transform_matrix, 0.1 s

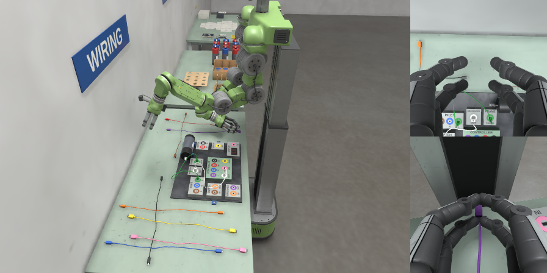R 111 -19 874, -91 16 -37, 17 98 0, 0, tips 18 -3 145, 18 6 146, -18 8 146, -18 -8 146. L 567 336 1123, 41 0 -91, 0 -100 0, 29, tips 18 23 147, 18 -23 147, -18 -23 147, -18 23 147. Base. Camera 187 1516 1925, 7 -80 -59, -100 -8 0
right matrix: -0.368 0.174 -0.913 0.111 0.067 0.985 0.160 -0.019 0.927 -0.002 -0.374 0.874; gripper: 0.000; thumb: 0.018 -0.003 0.145; index: 0.018 0.006 0.146; middle: -0.018 0.008 0.146; ring: -0.018 -0.008 0.146
left matrix: 0.913 -0.001 0.408 0.567 -0.002 -1.000 0.003 0.336 0.408 -0.004 -0.913 1.123; gripper: 0.029; thumb: 0.018 0.023 0.147; index: 0.018 -0.023 0.147; middle: -0.018 -0.023 0.147; ring: -0.018 0.023 0.147
base: 0.000 0.000 0.000

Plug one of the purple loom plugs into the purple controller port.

right matrix: -0.430 0.369 -0.824 0.127 0.171 0.929 0.328 0.005 0.887 0.000 -0.462 0.914; thumb: 0.018 0.033 0.114; index: 0.018 -0.044 0.096; middle: -0.018 -0.043 0.097; ring: -0.018 0.043 0.097
left matrix: 0.913 0.000 0.408 0.567 -0.002 -1.000 0.004 0.336 0.408 -0.005 -0.913 1.123; index: 0.018 -0.022 0.147
